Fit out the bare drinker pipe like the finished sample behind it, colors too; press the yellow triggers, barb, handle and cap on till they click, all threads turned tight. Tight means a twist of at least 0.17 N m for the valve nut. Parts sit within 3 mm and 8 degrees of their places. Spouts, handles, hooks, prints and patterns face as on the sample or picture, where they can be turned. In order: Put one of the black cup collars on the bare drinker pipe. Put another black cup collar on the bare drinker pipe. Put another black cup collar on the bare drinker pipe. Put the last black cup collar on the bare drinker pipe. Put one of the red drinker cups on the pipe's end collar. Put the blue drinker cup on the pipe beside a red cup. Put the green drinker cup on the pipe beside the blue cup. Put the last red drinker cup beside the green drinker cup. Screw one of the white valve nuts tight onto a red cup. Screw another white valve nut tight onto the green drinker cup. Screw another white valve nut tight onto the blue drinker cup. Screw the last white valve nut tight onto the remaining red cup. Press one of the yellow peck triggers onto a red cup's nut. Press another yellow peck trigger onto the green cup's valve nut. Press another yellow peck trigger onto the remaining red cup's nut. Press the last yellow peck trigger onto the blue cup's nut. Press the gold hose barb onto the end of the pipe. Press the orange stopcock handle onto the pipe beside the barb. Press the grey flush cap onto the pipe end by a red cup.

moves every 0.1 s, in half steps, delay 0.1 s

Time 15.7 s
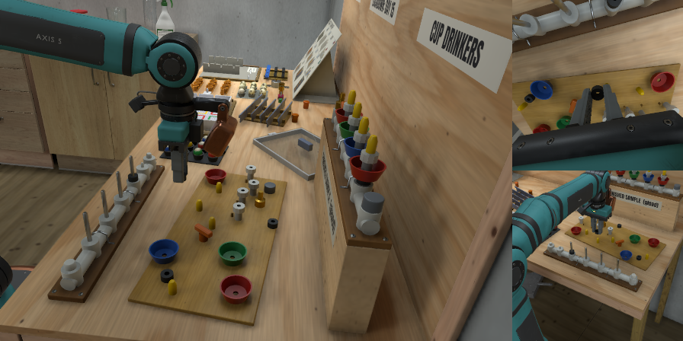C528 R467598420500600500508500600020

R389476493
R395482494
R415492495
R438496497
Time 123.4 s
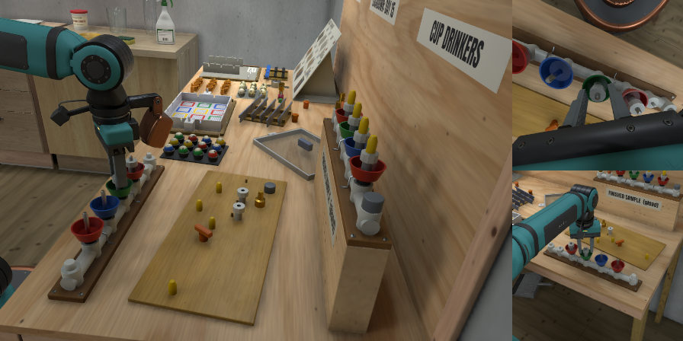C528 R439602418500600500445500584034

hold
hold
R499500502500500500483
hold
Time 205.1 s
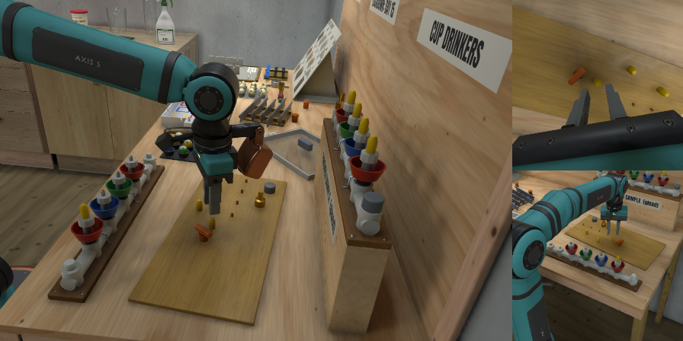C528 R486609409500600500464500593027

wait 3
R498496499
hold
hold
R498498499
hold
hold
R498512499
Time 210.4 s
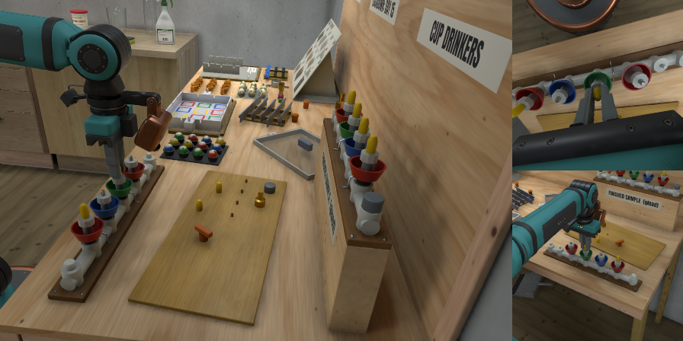C528 R439598418501600500508500600012

R498540500500500502500
hold
hold
R498528500
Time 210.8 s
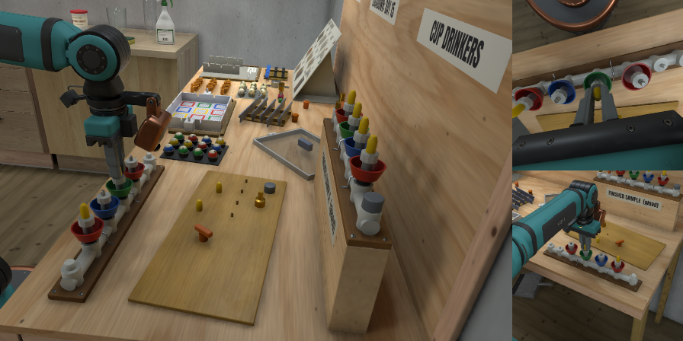C528 R439598418502600500508500600012

R498518500
R498506500
R498496500
hold
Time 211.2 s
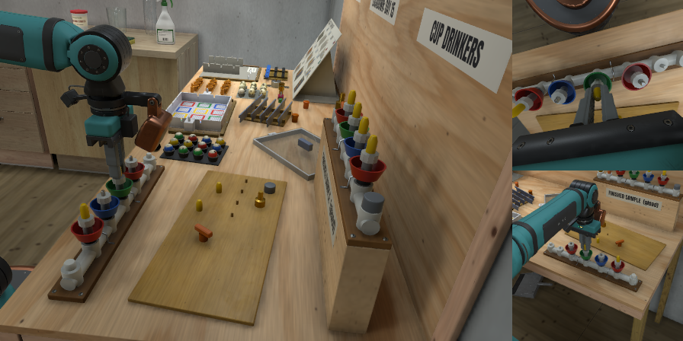C528 R439598418500600500508500600012

R496494500
hold
hold
R496494500500500500512
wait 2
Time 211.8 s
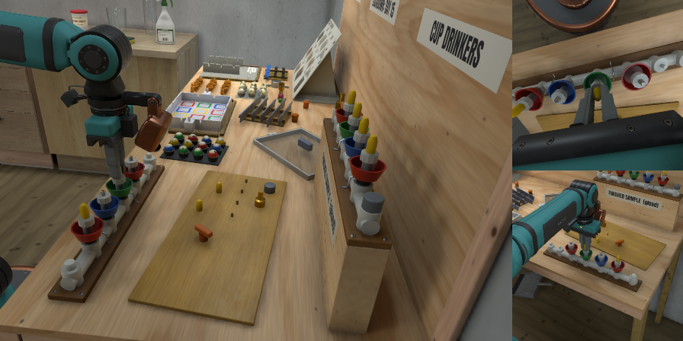C528 R439598418500600500508500600014

hold
R502492500
R508478499
R530468500
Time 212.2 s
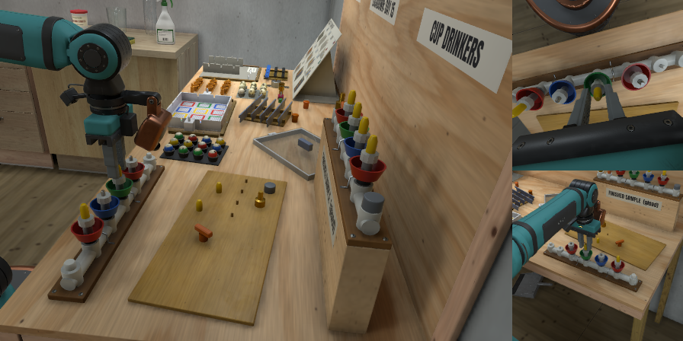C528 R438597418500600500508500600024

R564466501
R593476509
R610488521
R609508535500500500503
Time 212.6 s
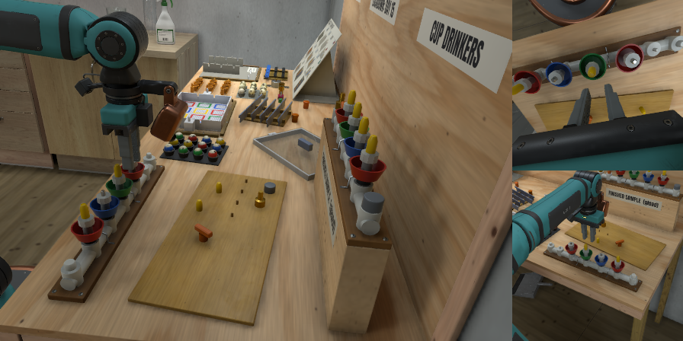C528 R449592419500600500508500600024

R604526550
R593542559
R584554567
R574558570
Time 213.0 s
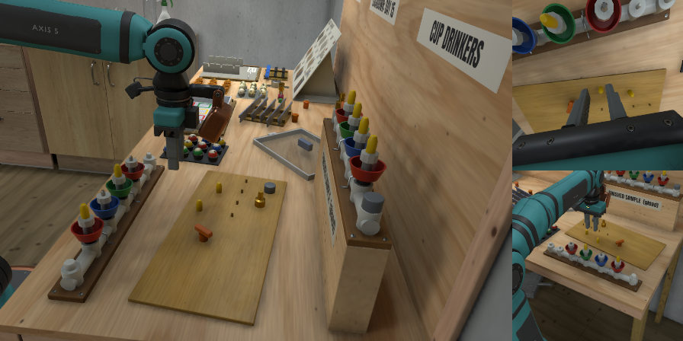C528 R468596427500600500508500600027

R570558569
R563546559
R552530544
R534514527
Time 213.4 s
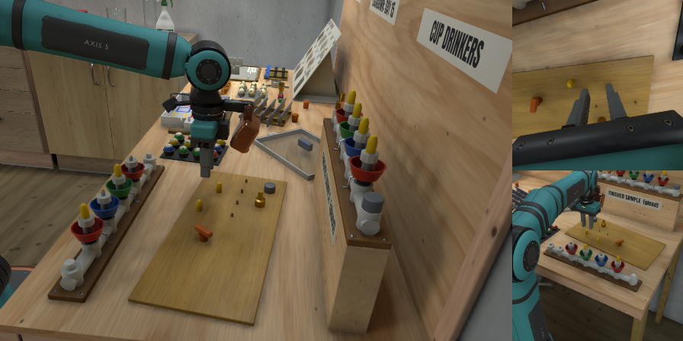C528 R482606439500600500508501600027

R515504513
hold
hold
hold
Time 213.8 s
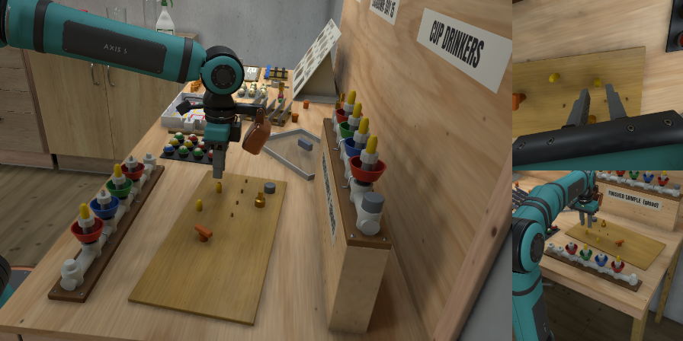C528 R487608443500600500508500600027

R500512498
R500526498
R500542498
R498548498
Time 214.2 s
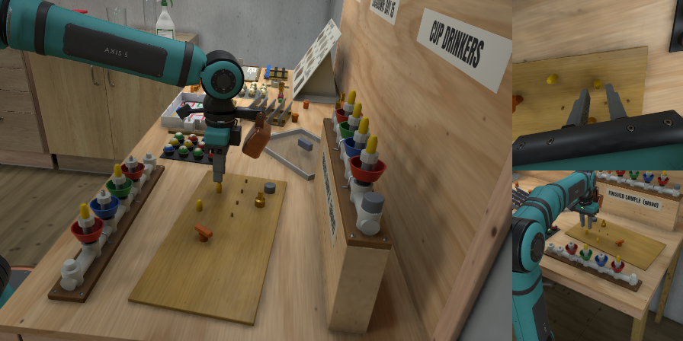C528 R487612443500600500508500600027

R498542498
R498532498
R498516500
hold
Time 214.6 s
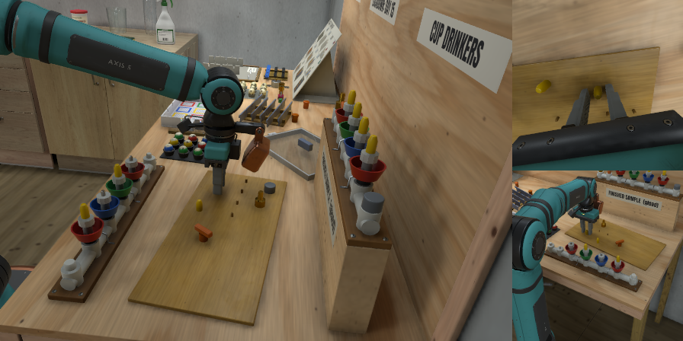C528 R487619443500600500508500600027

hold
R498496498500500500473
hold
hold
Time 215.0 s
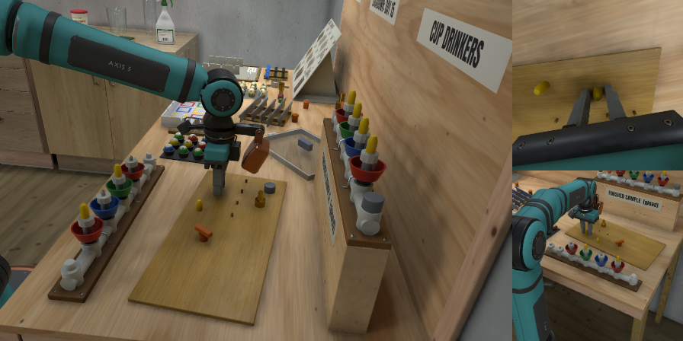C528 R487620443500600500508500600015

hold
R498498500
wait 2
R498482500
R496462498
R482438495
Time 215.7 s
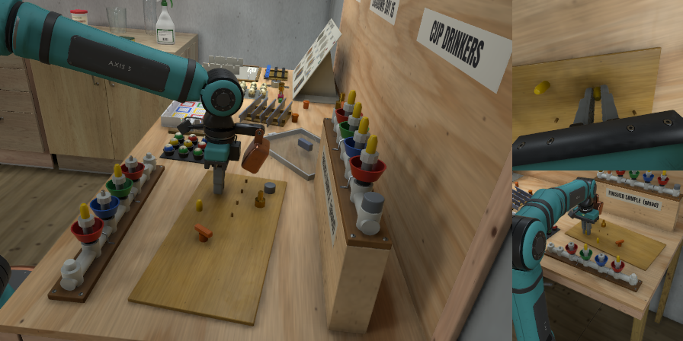C528 R487619443500600500508500600012

R461422493
R435420491
R417424489
R403436486
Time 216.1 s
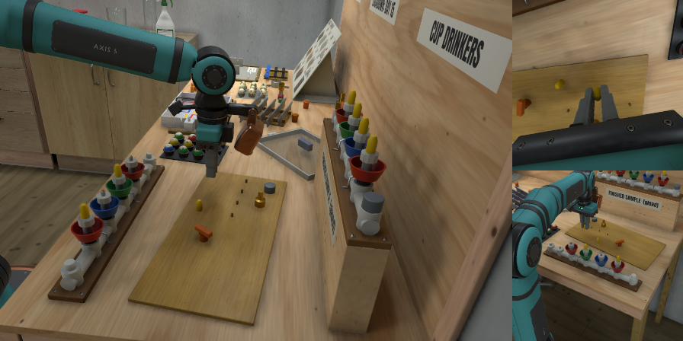C528 R481607442500600500508500600012

R396446482
R390456483
R390462483
R392472485
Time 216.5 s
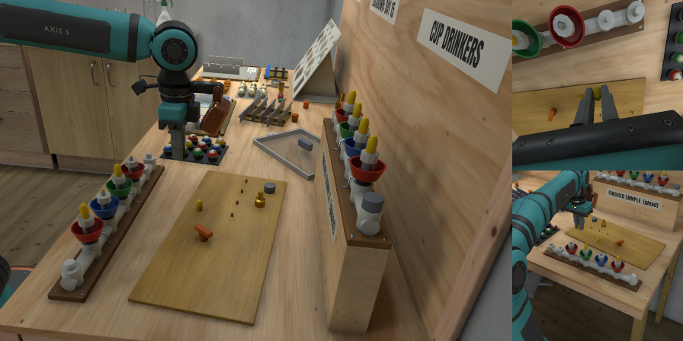C528 R463596439500600500508500600012

R398480484
R417490487
R439496491
R467498495
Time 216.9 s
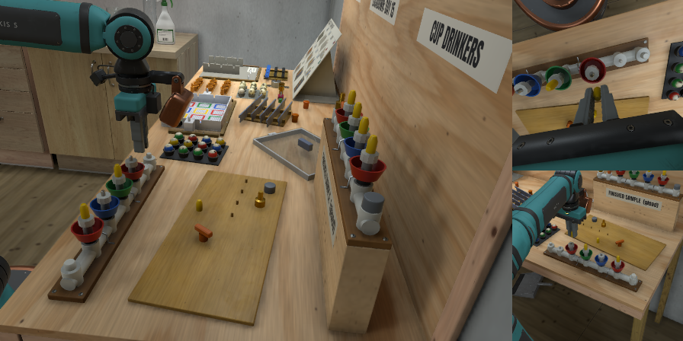C528 R444593436500600500508500600012

hold
R496498500
R498498500
hold
R498498500
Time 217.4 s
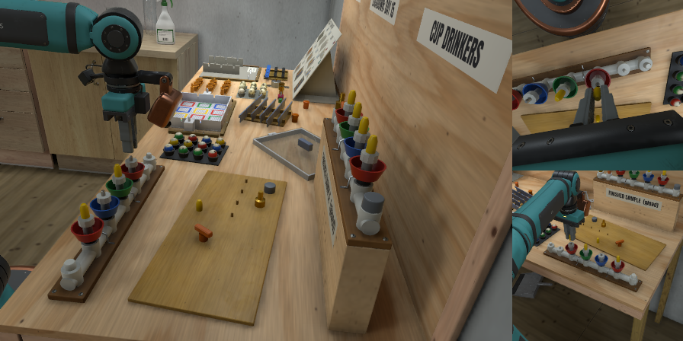C528 R440593436500600500508500600012

R498506500
R496516502
R496522500
R496522500
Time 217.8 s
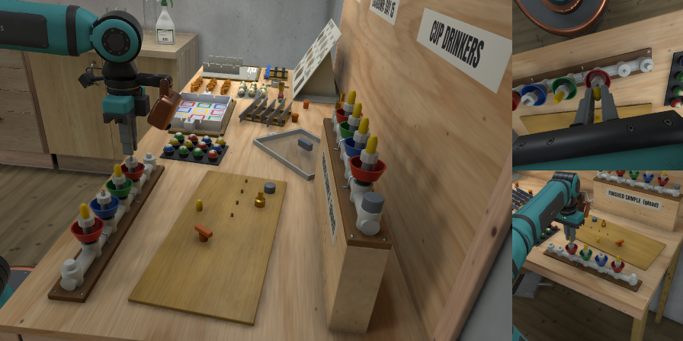C528 R440595436500600500508500600012

R498520500
R498520500
R498520500
R498526500
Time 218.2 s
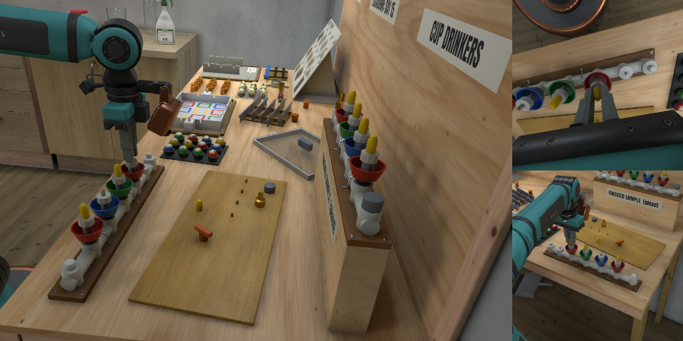C528 R440598436500600500508500600012

R498534500
R498540500
hold
hold
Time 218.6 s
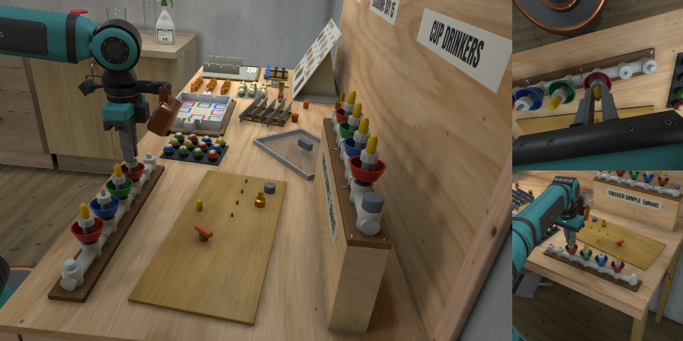C528 R440598436501600500508500600012

R498528500
R498518500
R498506500
R498496500
R498494500
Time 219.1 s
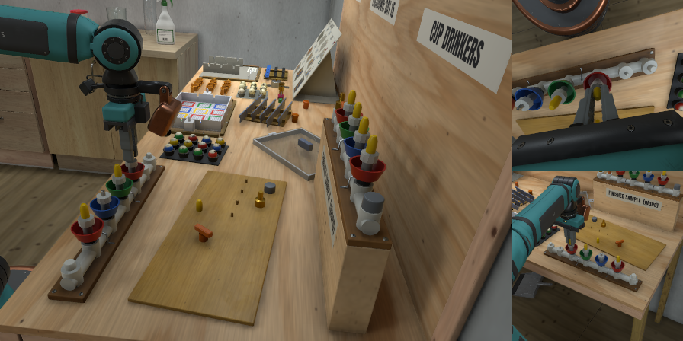C528 R440598436500600500508500600012

hold
hold
R498494500500500498512
hold
hold
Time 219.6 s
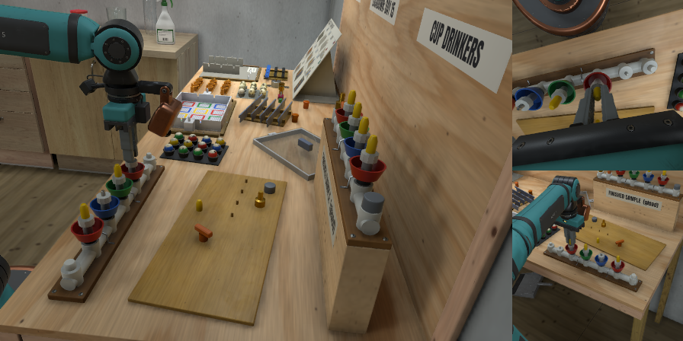C528 R440598436500600500508500600014

hold
R498496500
R500486500
R510474497
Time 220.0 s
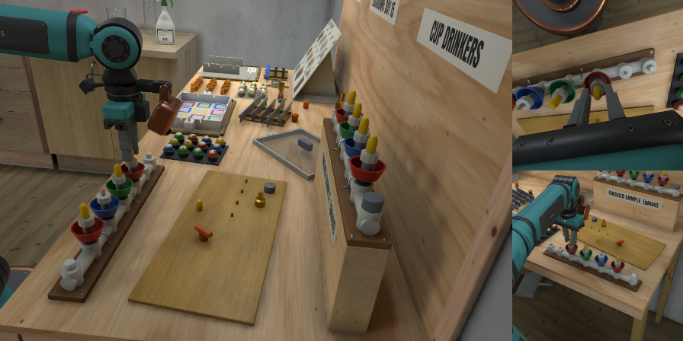C528 R440597436501600500508500600024

R538472493
R569482486500500502503
R591506479
R598526472
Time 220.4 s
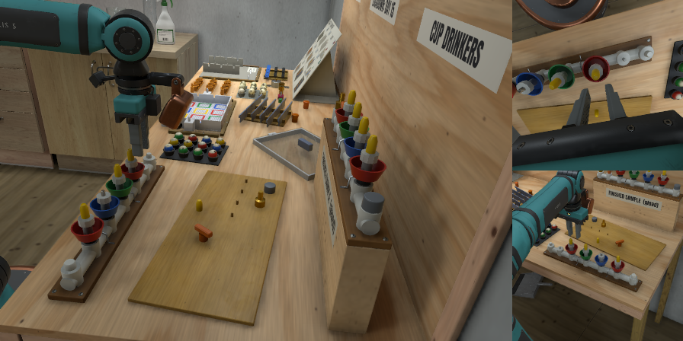C528 R448593434500600500508500600027

R594544466
R590552467500500498500
R581556465
R576550468
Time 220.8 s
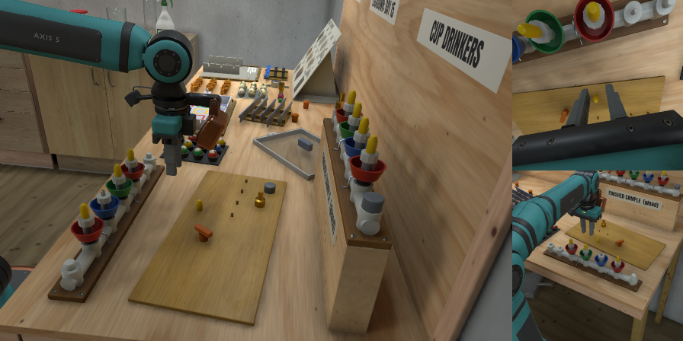C528 R466601428500600500508500600027

R560538473
R545522482
R523508490
hold
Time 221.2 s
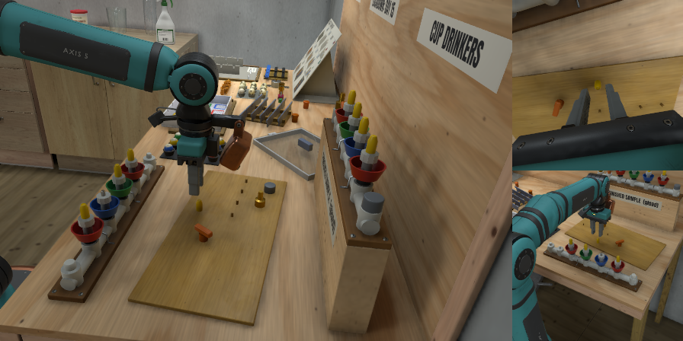C528 R477608424500600500508500600027

hold
R498498500
hold
R500500500
R500510500
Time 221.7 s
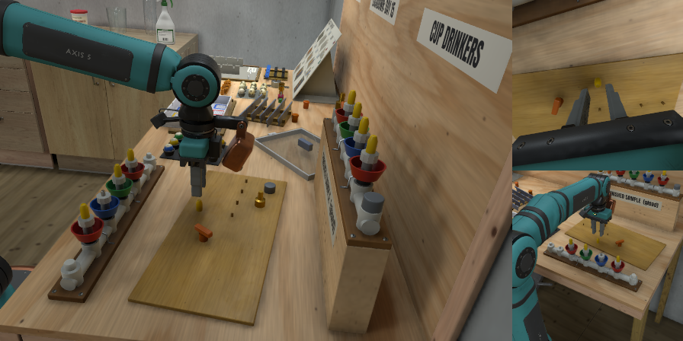C528 R478609424500600500508500600027

R500524500
R500540500
R498548500
R498544500
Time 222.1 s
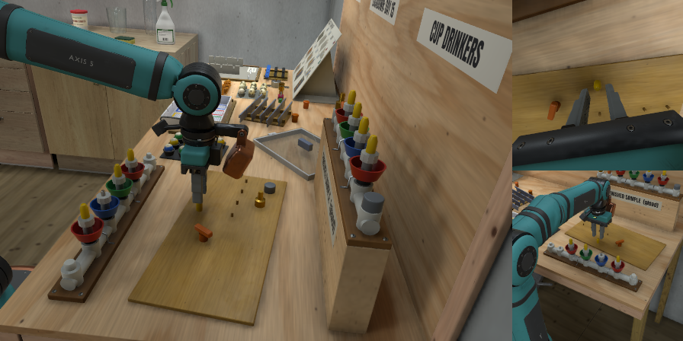C528 R478614424500600500508500600027

R498532500
R498516500
hold
hold
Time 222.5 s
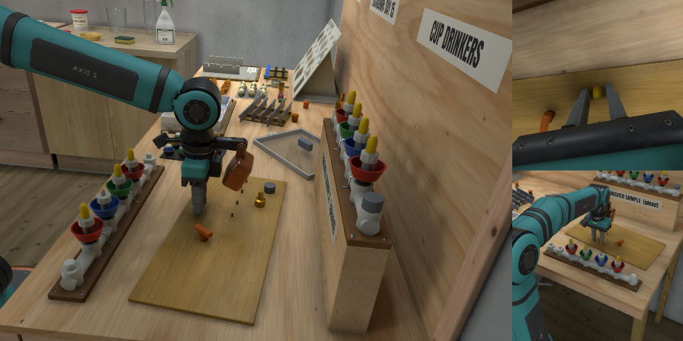C528 R478620424500600500508500600027

R498498500500500500473
hold
hold
hold
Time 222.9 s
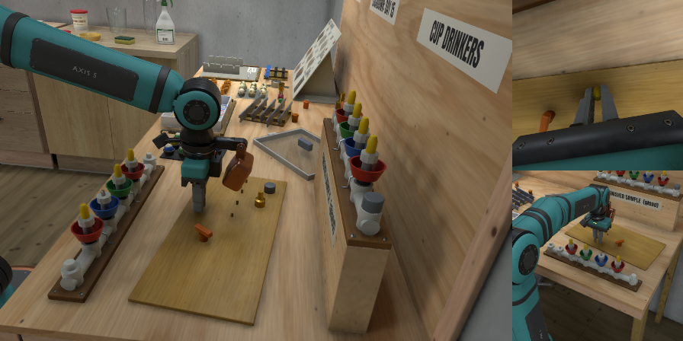C528 R478620424500600500508500600012

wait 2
R498482500
R496462498
R483438491
R466424481
R445418468
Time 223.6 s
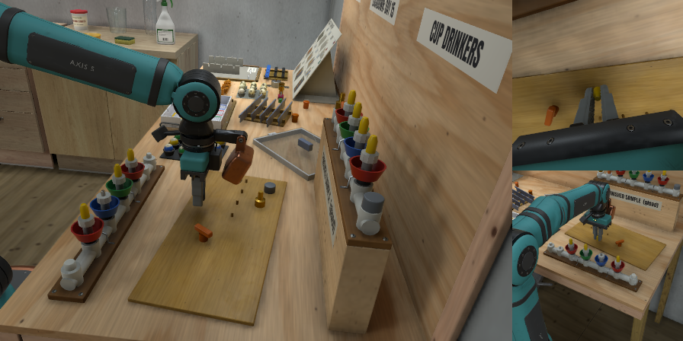C528 R477614423500600500508500600012

R428424460
R416436453
R408448449
R405456447
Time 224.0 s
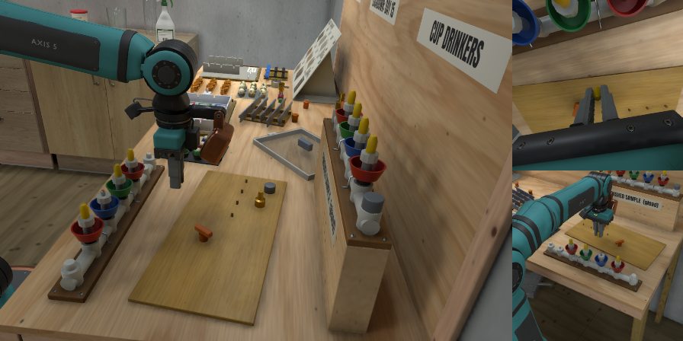C528 R466601417500600500508500600012

R403462446
R405472448
R410480451
R428490460
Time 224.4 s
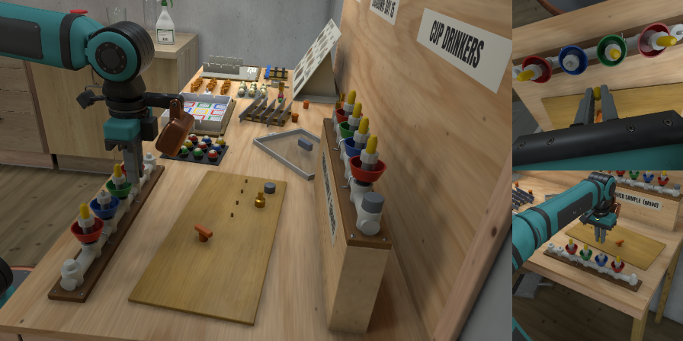C528 R448594407500600501508499600012

R447496470
R473500484
hold
R496498500
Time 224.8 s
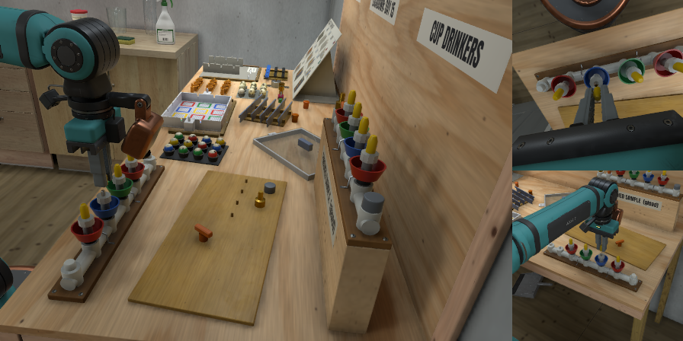C528 R438593401500600500508500600012

hold
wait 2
R496508500
R496516498
R496522498
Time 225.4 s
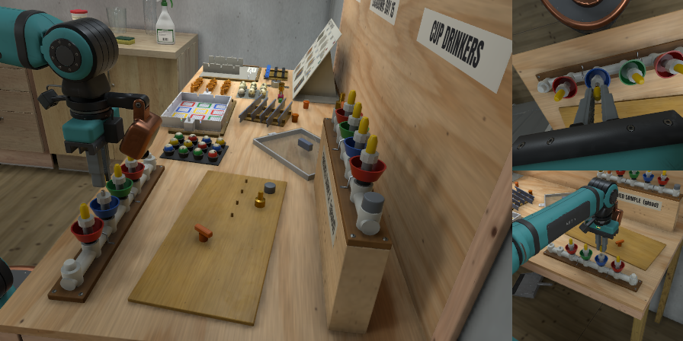C528 R438593401500600500508500600012

R498522500
R498520500
R498520500
R498520500
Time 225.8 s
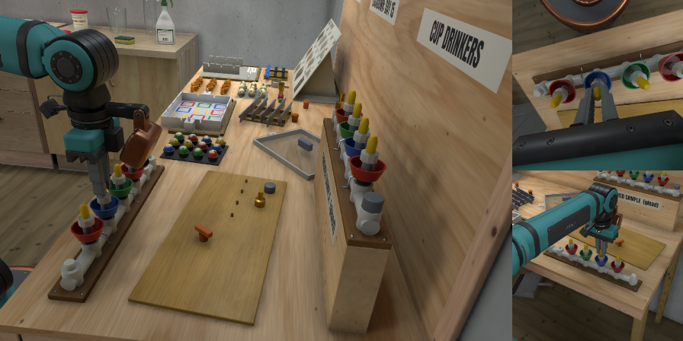C528 R437597401500600500508500600012

R498526500
R498534500
R498540500
R498540500
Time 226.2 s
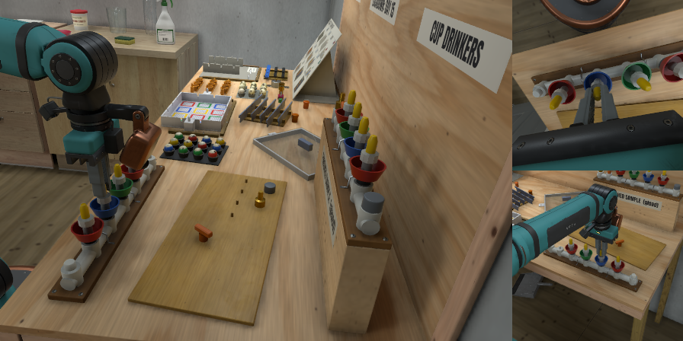C528 R437598401501600500508500600012

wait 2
R498530500
R498518500
R498508500
R496498500
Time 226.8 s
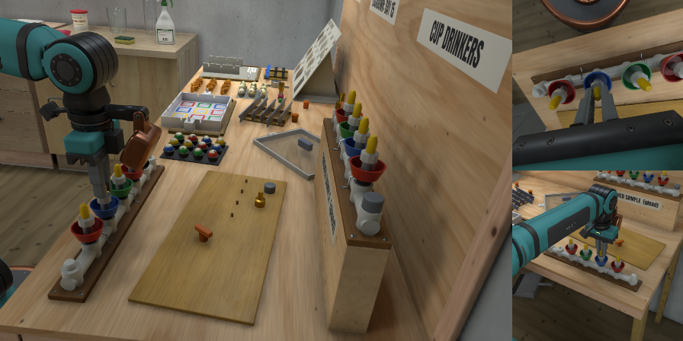C528 R437598401501600500508500600012

R496496500
hold
hold
R496496500500500500513
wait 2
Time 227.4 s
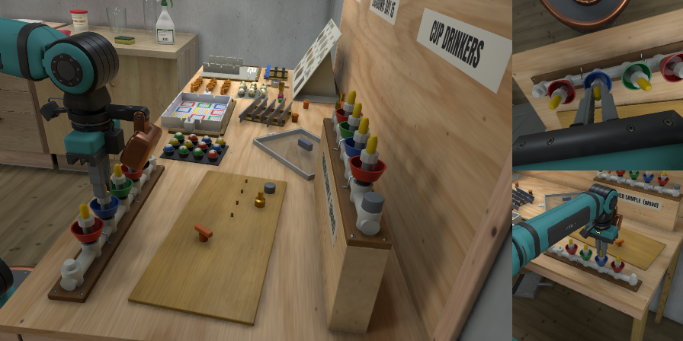C528 R437598401500600500508500600021

hold
R500494500
R504484500
R516472499
R546466500500504500500
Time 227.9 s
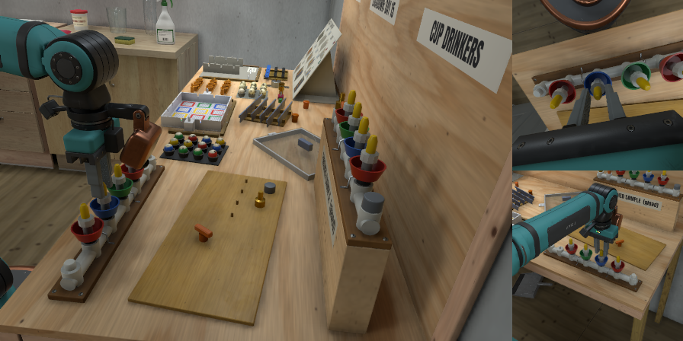C528 R437597401500600500508500600025

R581468505500508500500
R606480513500516500500
R615490522500522500500
R613504534500530500500
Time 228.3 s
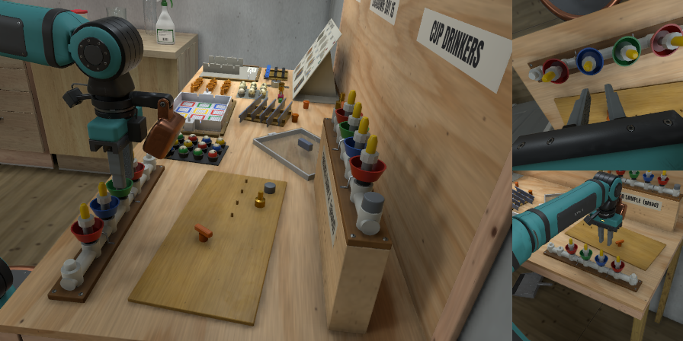C528 R450591402500600500513500599025

R611512542500534500500
R607522548500538498500
R605528554501540498500
R601534558501540497500
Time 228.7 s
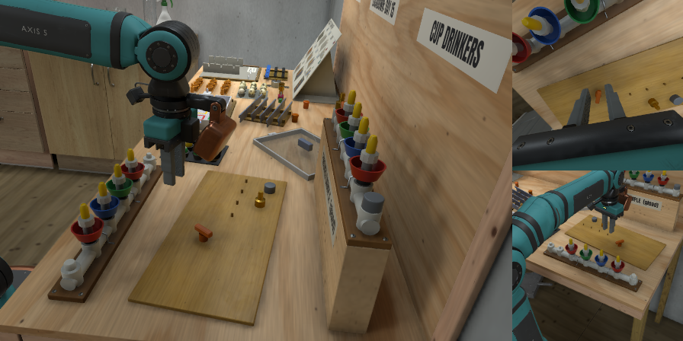C528 R471593408499600500533501594025

R598538561502538499500
R596540561500538500500
R594540561500538500500
R594538557499538498500
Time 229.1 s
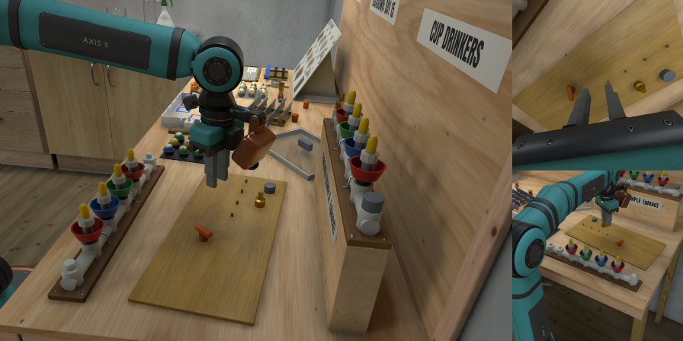C528 R490600419500600500556500583025

R589530553500536497500
R574522542502528499500
R553512529501520499500
R530504515
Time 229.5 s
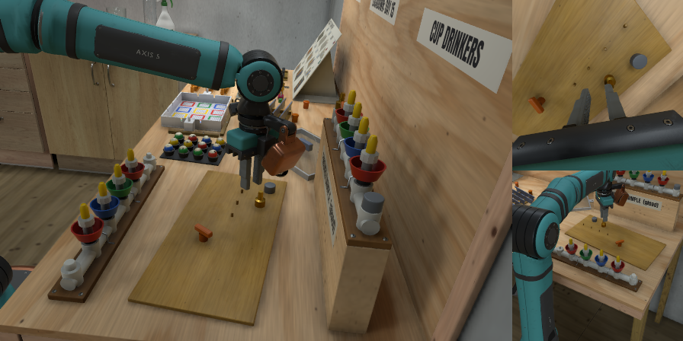C528 R507607429500600500573500568025

hold
hold
hold
R496514499
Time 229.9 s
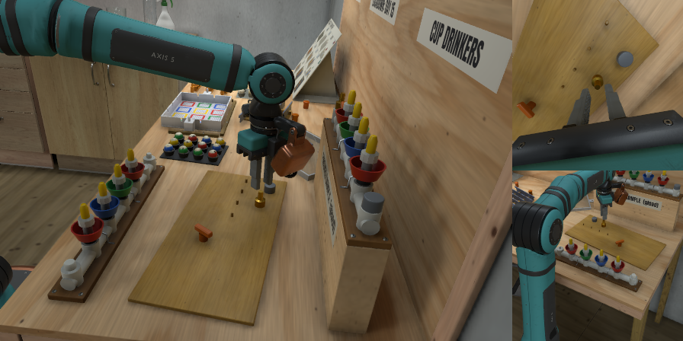C528 R511608431500600500576500565025

R496532499
R498542499
R498536499
R498522499500502500500
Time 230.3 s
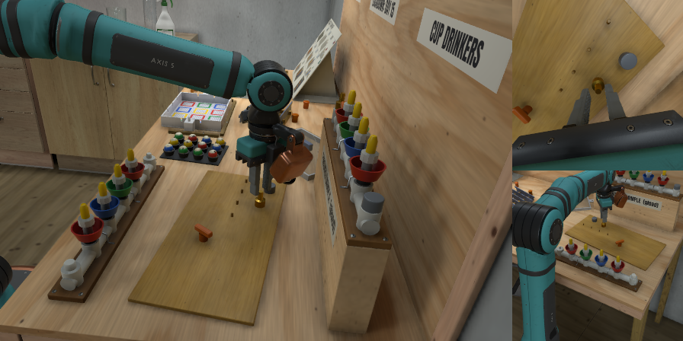C528 R511613431500600500576500565025

hold
hold
R497498500500500500475
hold
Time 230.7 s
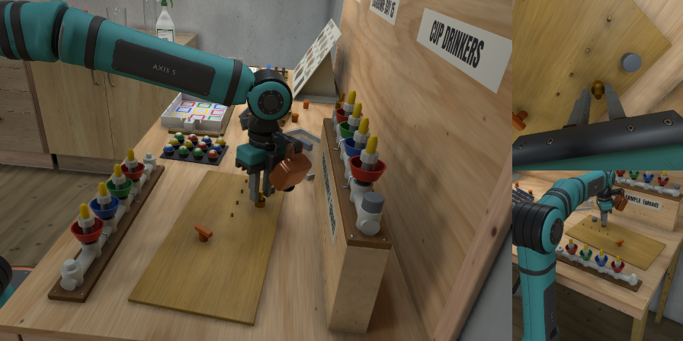C528 R511616431500600500576500564025

hold
hold
hold
hold
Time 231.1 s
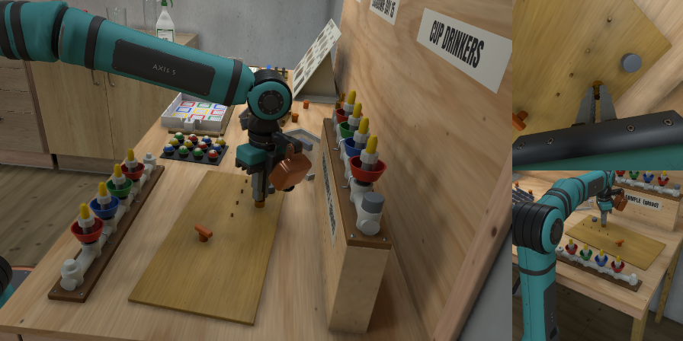C528 R510616431500600500576500565009

R497478500
R489460504
R459446518500496500500
R425446533500492500500
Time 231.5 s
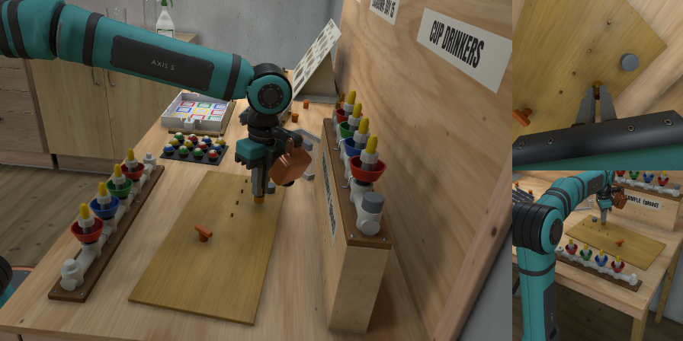C528 R509612432500600500576500565009

R396454548500486500500
R384464552500480500500
R382474554500474500500
R380480553501472501500
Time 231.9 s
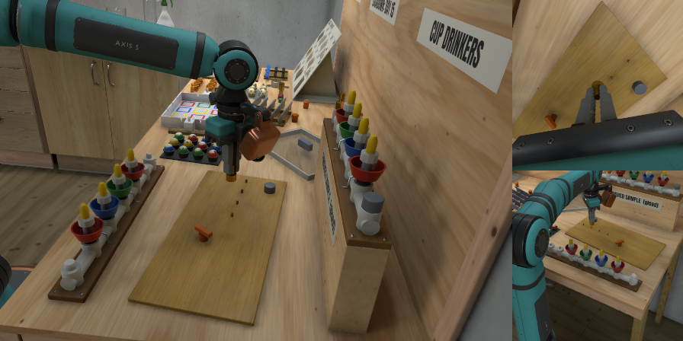C528 R491604440501600499570500572009

R380484553501472501500
R380486554501470502500
R380488554500470500500
R380490554501470502500
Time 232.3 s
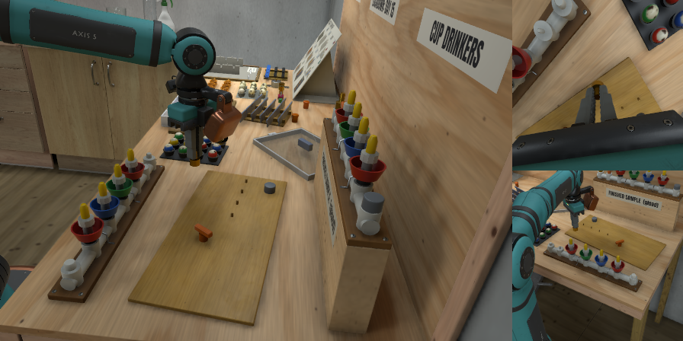C528 R469601450500600499555500584009

R380492554501472502500
R389496551503472501500
R409498541502478499500
R432500530501484502500
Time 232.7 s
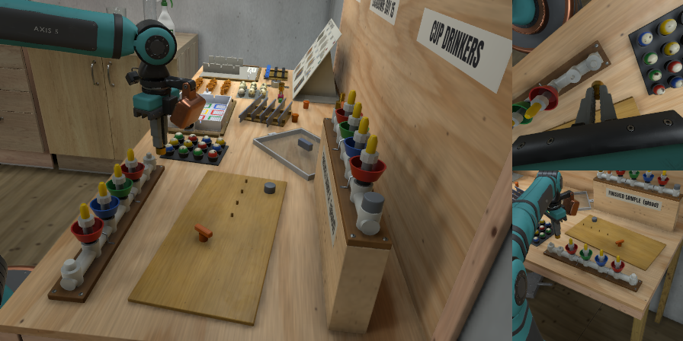C528 R448601460501600500539500592009

R464500517501490502500
R483500506
hold
hold
